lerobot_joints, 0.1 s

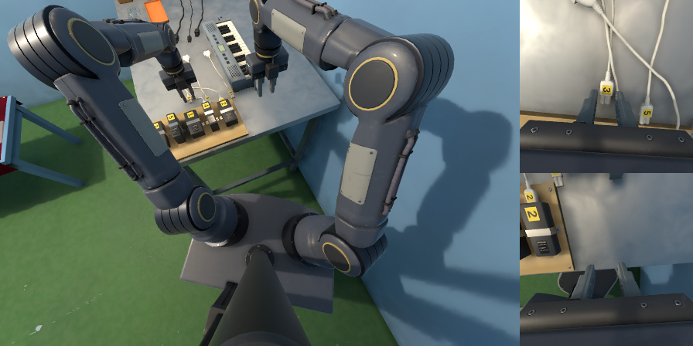R joints -40 48 -4 63 -13 81 6, 488 79 133, 0 0 -100, 56 -83 0, 34. L joints 15 32 -4 80 -19 63 25, 507 397 24, 0 0 -100, 59 -81 0, 26. Torso joints 384. Camera 28 12 571, 35 7 -93, 19 -98 0
{"right_j1.pos": -40.4, "right_j2.pos": 48.3, "right_j3.pos": -4.0, "right_j4.pos": 62.7, "right_j5.pos": -12.8, "right_j6.pos": 81.4, "right_j7.pos": 6.4, "right_grip.pos": 31, "left_j1.pos": 15.0, "left_j2.pos": 31.6, "left_j3.pos": -4.5, "left_j4.pos": 80.0, "left_j5.pos": -18.8, "left_j6.pos": 62.9, "left_j7.pos": 25.0, "left_grip.pos": 23, "t1.pos": 383.9}

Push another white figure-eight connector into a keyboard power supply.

{"right_j1.pos": -40.4, "right_j2.pos": 48.4, "right_j3.pos": -4.0, "right_j4.pos": 62.7, "right_j5.pos": -12.8, "right_j6.pos": 81.4, "right_j7.pos": 6.4, "right_grip.pos": 31, "left_j1.pos": 15.8, "left_j2.pos": 33.4, "left_j3.pos": -4.5, "left_j4.pos": 78.5, "left_j5.pos": -18.6, "left_j6.pos": 62.5, "left_j7.pos": 24.1, "left_grip.pos": 23, "t1.pos": 383.9}
